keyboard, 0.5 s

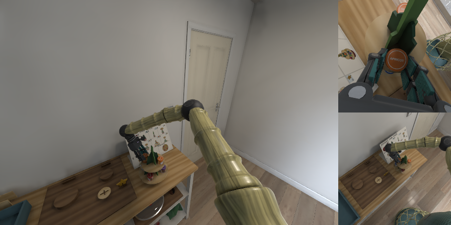R -191 632 638, 46 88 -10, -20 0 -98, 43. Camera 828, 0 40 92, 100 0 0

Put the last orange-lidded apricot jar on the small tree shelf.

> f9 s1 x12
